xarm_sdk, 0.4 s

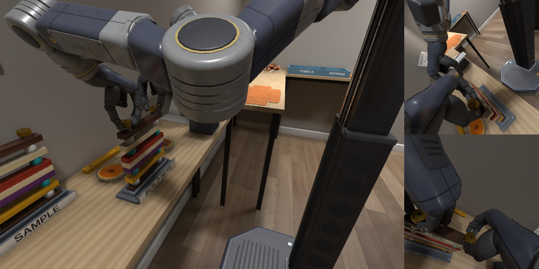R 460 197 215, 0 0 -100, 99 -16 0, 20, tips 15 29 124, 24 64 126, 5 64 126, -10 43 56, -22 41 51. L 459 316 214, 0 -1 -100, 25 97 -1, 20, tips 16 -28 124, 24 -62 125, 6 -64 125, -10 -43 56, -22 -42 51. Base. Camera 131 685 412, 31 -84 -44, -94 -35 2
right.set_servo_cartesian([459.7, 196.5, 214.5, 179.8, -0.1, 81.1])
right.set_gripper_position(179)
right.move_thumb(14.9, 29.1, 124.2)
right.move_index(23.7, 64.3, 125.7)
right.move_middle(5.5, 64.3, 125.6)
right.move_ring(-10.1, 43.0, 56.0)
right.move_little(-21.7, 41.3, 51.1)
left.set_servo_cartesian([458.6, 315.9, 214.2, -179.6, 0.0, 165.4])
left.set_gripper_position(180)
left.move_thumb(15.5, -28.1, 124.5)
left.move_index(23.7, -62.4, 124.7)
left.move_middle(6.4, -64.3, 125.0)
left.move_ring(-9.7, -43.0, 55.7)
left.move_little(-22.0, -41.6, 50.8)
base.move(0.0, 0.0, 0.0)

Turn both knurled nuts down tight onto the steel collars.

right.set_servo_cartesian([459.6, 195.2, 214.7, 180.1, -0.1, 122.6])
right.set_gripper_position(278)
right.move_thumb(15.2, 23.4, 124.3)
right.move_index(23.7, 69.6, 125.7)
right.move_middle(5.5, 69.4, 125.5)
right.move_ring(-10.1, 42.5, 58.0)
right.move_little(-21.2, 39.8, 53.1)
left.set_servo_cartesian([458.4, 315.2, 214.0, -179.8, -0.2, 207.2])
left.set_gripper_position(268)
left.move_thumb(15.4, -24.6, 123.5)
left.move_index(23.6, -68.5, 124.6)
left.move_middle(6.4, -69.8, 125.0)
left.move_ring(-9.8, -43.2, 55.6)
left.move_little(-21.6, -41.4, 51.1)
base.move(0.0, -0.1, 0.0)
